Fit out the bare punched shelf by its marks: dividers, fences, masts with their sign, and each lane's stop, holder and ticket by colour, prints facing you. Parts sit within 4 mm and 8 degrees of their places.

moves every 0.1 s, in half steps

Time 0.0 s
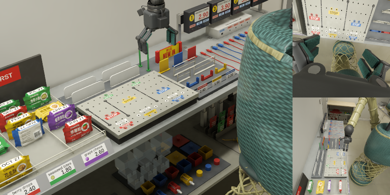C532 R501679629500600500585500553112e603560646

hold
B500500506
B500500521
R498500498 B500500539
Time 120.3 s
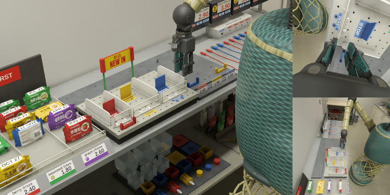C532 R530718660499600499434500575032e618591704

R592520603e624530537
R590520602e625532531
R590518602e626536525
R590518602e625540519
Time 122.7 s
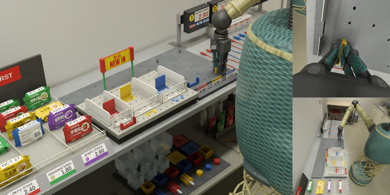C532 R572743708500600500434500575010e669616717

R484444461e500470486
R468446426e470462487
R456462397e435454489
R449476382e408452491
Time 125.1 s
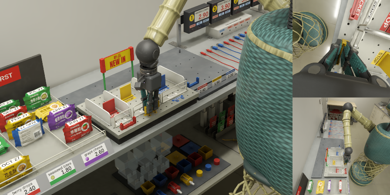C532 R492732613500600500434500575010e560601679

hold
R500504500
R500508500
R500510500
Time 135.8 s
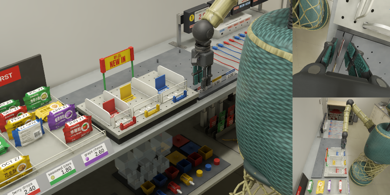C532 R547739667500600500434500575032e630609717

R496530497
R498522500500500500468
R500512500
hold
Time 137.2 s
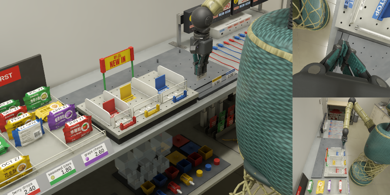C532 R544721664499600500434500575001e634601713

R423444428e415456463
R409470414e383466460
R406492409e369480458
R406502409e370490456
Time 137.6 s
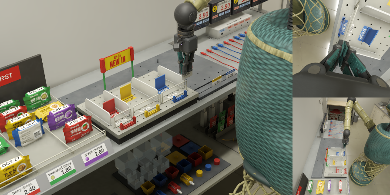C532 R527713648501600501434500575000e612594704

R404506409e372496452
R406506409e377500447
R406508409e384506442
R406508409e389510439
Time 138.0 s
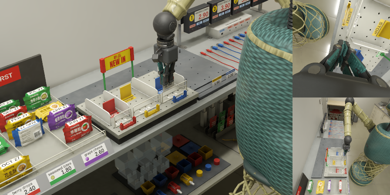C532 R507714629501600500434500575000e585593692

R404508407e391516435
R402506407e396518434
R406510409e402522433
R407512411e406526430
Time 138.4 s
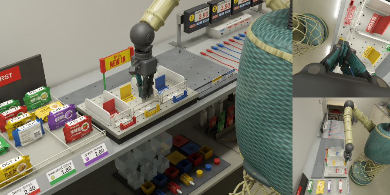C532 R486716609501600500434501575000e563597678

R416518419e418530434
R429522429e431530442
R453528454e450526461
R474532475e467522478
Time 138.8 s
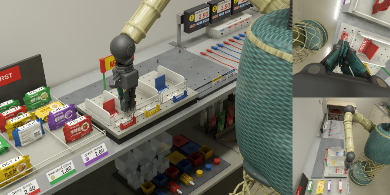C532 R471720594501600500434501575000e547603666

R489522492e485514491
hold
hold
R502500500
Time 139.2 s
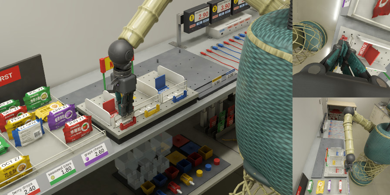C532 R470723593500600500434500575000e546605665

hold
hold
R500502498
R498504498498500500500
R496508499
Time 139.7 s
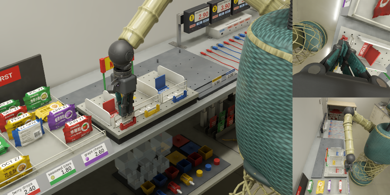C532 R470723593500600499434501575000e545605665

R498510500
R500510500
R500510498
R500510500
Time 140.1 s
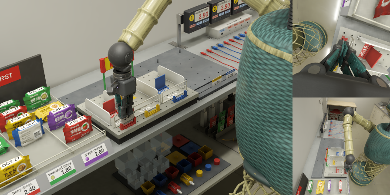C532 R470726593500600499434501575000e545606665

R500510500
R500508500
R500508498
R500510500
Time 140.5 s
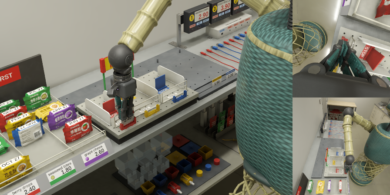C532 R470728593500600499434501575000e544607664

R500510500
R500510500
R500510500
R500508500
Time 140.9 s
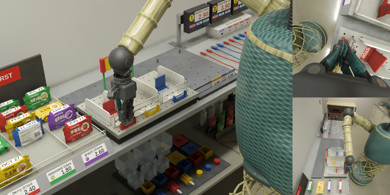C532 R470730593500600499434501575000e543608664

hold
hold
R500502500500500500510
R500502500500500500504
R500488500e503502509
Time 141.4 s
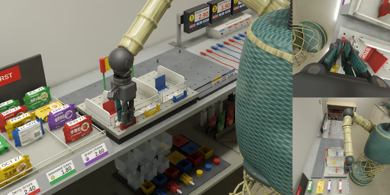C532 R470731593501600499434501575014e543608664

R502464498
R516444513500500500522
R539434535
R563442559e576458557
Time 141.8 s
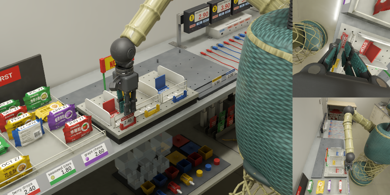C532 R473720596500600499434501575024e549602668

R584466579e587468571
R594490591e593476576
R598504593e595482573
R599508590e594488568
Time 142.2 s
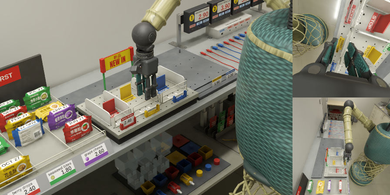C532 R492716615500600499434501575032e569596683

R599510590e598492567
R598510591e603494564
R598510591e607498561
R598510591e614502558
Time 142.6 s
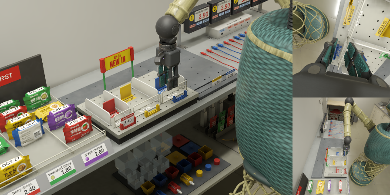C532 R513718634500600499434501575032e592595698

R596510591502500498500e617508552
R598510591e626512549
R598510591e630516544
R598510591e633520539
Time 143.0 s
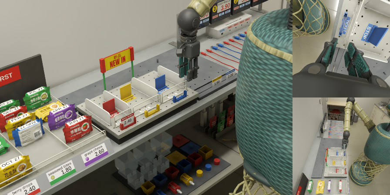C532 R534720654500600499434500575032e619597708

R596512591e636528533
R597516589e637534527
R593524587e630540522
R581536574e608544518
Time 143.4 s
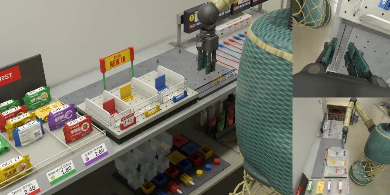C532 R554724673500600499434501575032e649605715

R563550559e575544515
R542556539502500498500e536536512
R521554520e504526513
R507540507
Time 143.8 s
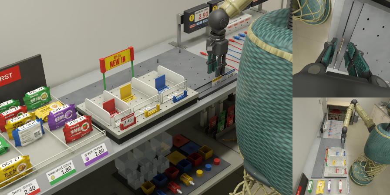C532 R564735682500600499434500575032e660614718

R502518502
R500504500
hold
hold
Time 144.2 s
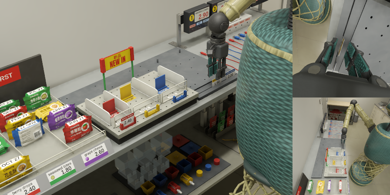C532 R565737682500600500434500575032e659614719

R498516498
R496530497
R496530497
R498522500500500500468
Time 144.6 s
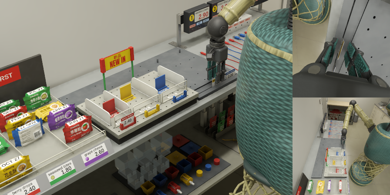C532 R564742682500600500434500575032e655615720

hold
R500502500
hold
R498500500
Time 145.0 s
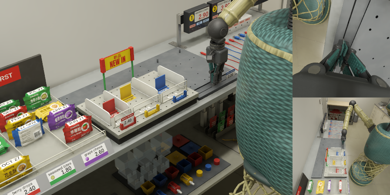C532 R564743682500600500434501575001e654616720

hold
R498496500
R498476500e517498497
R496450499
R491414492
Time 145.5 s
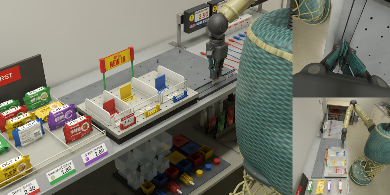C532 R564738682500600500434500575001e657615719

R481390481e521448469
R459392457e483444471
R436414436e436440473
R416446421e393442476
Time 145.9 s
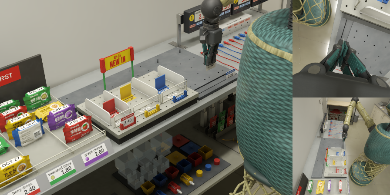C532 R556717674500600500434500575001e654602713

R405472411e366450476
R402494407e352462473
R402504405e353474467
R400508404e354482461
